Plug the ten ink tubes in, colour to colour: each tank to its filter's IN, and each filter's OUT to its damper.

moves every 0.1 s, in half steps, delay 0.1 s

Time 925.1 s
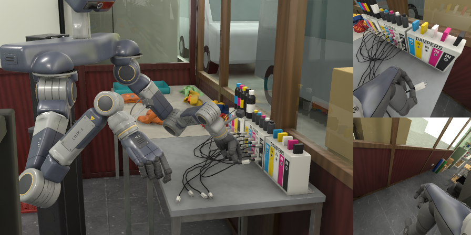C516 R487617505520597517566500424036t515512611i515582613m507544574r490540566l479539560e406624505 L562647600534585461468472409000t517463608i519448609m506456568r490459560l479460555e501624661

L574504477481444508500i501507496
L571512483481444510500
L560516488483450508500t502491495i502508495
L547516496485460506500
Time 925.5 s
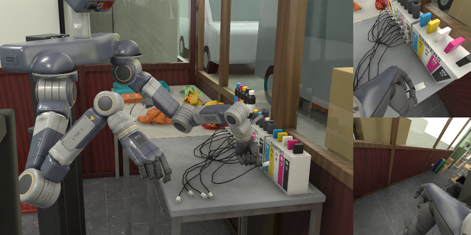C516 R487617505520597517566500424036t515512611i515582613m507544574r490540566l479539560e406624505 L576648595543583465505459409000t517463607i519448608m506456570r490460562l479461556e510616646

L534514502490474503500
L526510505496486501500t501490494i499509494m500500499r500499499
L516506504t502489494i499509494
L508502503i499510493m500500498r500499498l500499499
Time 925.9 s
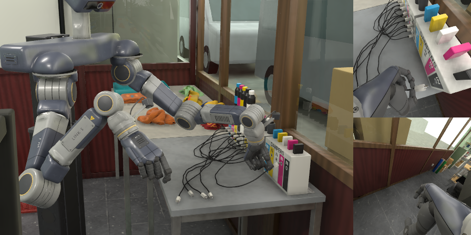C516 R487617505520597517566500424036t515512611i515582613m507544574r490540566l479539560e406624505 L586652595547582469527453416000t517462607i522448608m506456569r490459562l479461556e513610639

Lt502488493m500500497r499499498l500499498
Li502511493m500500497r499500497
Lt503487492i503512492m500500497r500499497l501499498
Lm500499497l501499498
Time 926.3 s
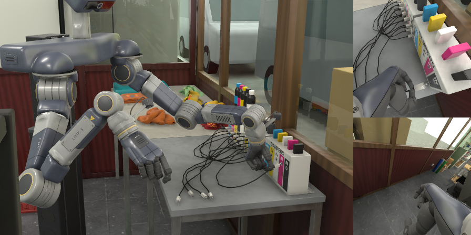C516 R487617505520597517566500424036t515512611i515582613m507544574r490540566l479539560e406624505 L586652595547582469526453416000t516462607i519448608m506456567r490458560l478460554e513609638

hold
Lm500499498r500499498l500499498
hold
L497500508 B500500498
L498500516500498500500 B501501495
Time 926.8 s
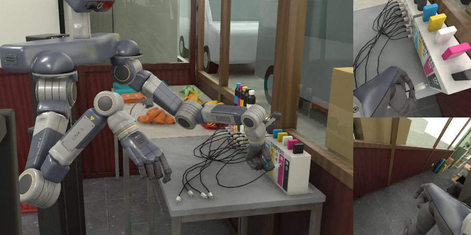C516 R487617505520597517566500424036t515512611i515582613m507544574r490540566l479539560e406624505 L586652595547582469526453416000t516462607i519448608m506455563r490457556l478458551e513610638

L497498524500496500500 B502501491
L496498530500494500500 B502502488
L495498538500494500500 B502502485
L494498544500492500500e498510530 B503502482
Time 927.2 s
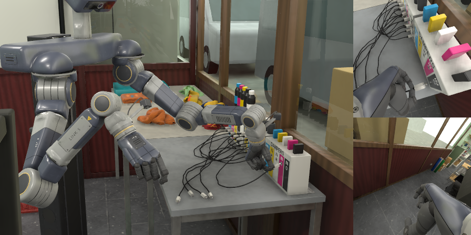C516 R485617503520597517564500423036t515512611i515582613m507544574r490540566l479539560e404624505 L586652595547582469527453416000t516462607i519448608m506455563r490457556l478458551e514611639

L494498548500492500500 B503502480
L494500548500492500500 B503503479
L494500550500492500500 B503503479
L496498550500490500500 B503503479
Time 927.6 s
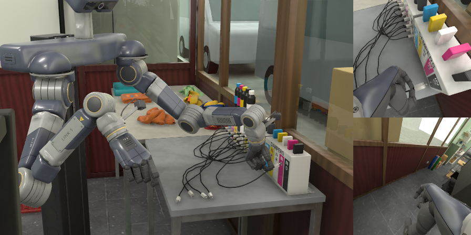C516 R480617499521597515559500419036t515512611i515582613m507544574r490540566l479539560e400624506 L586652595547582469526453416000t516462607i519448608m506455563r490457556l478458551e516614640

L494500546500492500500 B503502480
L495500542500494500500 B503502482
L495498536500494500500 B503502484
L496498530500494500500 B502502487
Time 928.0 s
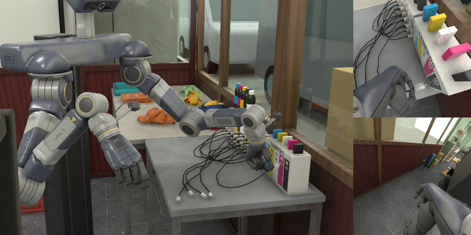C516 R475617496522597514554500416036t515512611i515582613m507544574r490540566l479539560e395624507 L586652595547582469526453416000t516462607i519448608m506455563r490457556l478458551e518618640

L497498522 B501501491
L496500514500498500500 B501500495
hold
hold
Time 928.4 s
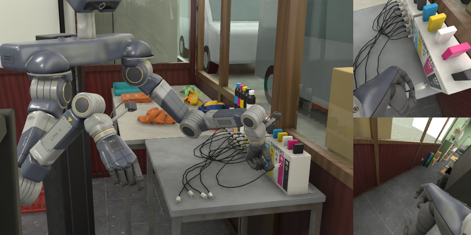C516 R472616494522597513551500414036t515512611i515582613m507544574r490540566l479539560e393624508 L586652595547582469526453416000t516462607i519448608m506455563r490457556l478458551e518619640

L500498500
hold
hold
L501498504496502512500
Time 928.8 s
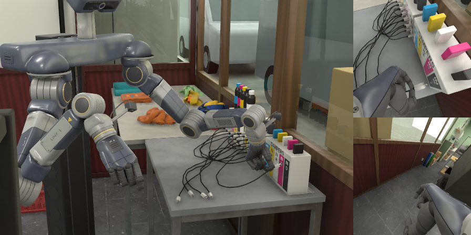C516 R473617494522597513551500414036t515512611i515582613m507544574r490540566l479539560e393624508 L586652595547582469526453416000t516462607i519448608m506455563r490457556l478458551e518619639

L505496505495506526500
L509496505492508529500
L507496505492506529500
L505496507492506529500
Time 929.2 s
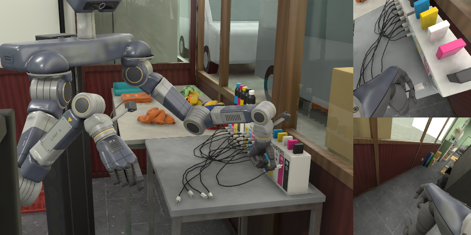C516 R473617494522597513551500414036t515512611i515582613m507544574r490540566l479539560e393624508 L587652595531588464531454417000t516462607i519448608m506455563r490457556l478458551e522615638

L507496507492508529500
L507496507492508529500
L507496505494506528500
L508498503496504516500
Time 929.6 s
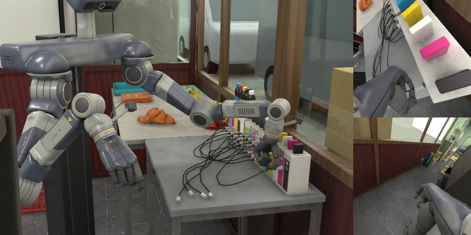C516 R473617494522597513551500414036t515512611i515582613m507544574r490540566l479539560e393624508 L588651596508590458537458417000t516462607i519448608m506455563r490457556l478458551e527606634

L506498503
L505498505500500500500
L505498505
L506498503
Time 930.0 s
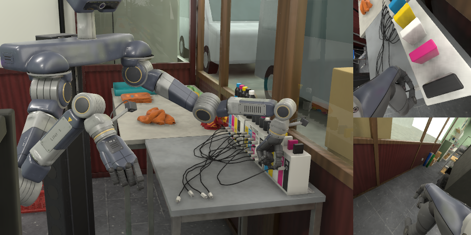C516 R473617494522597513551500414036t515512611i515582613m507544574r490540566l479539560e393624508 L590651597504590456538458417000t516462607i519448608m506455563r490457556l478458551e530601632

L508498503
L508498503501498496500t504484490i504515490
L510498503
L511498506501498494500t504487492i503512492m500500501r499500501l500501501
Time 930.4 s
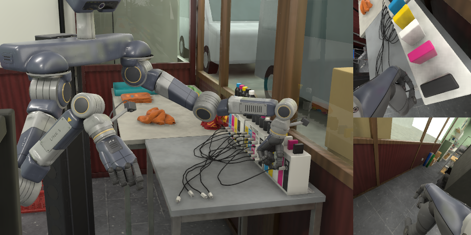C516 R472617494522597513551500414036t515512611i515582613m507544574r490540566l479539560e393624508 L591651596504590457538458417000t516462607i519448608m506455563r490457556l478458551e530599631

L511496506501498494500t503490495i502510494m500501502r500501502l500501502
L511496506501496494500t503491495i502509494m500501504r500501503
L511496506501496494500r500501503l501501502
Lt504490494i502511493m500500503l501501502
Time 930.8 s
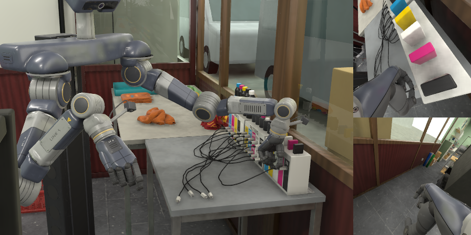C516 R472617494522597513551500414036t515512611i515582613m507544574r490540566l479539560e393624508 L592651596508590457538458418000t515462607i519447609m506456566r490458559l478459553e530600631

L509498507501500496500t504489494
Lt504489493i502512492
hold
Lt504487492i502513491
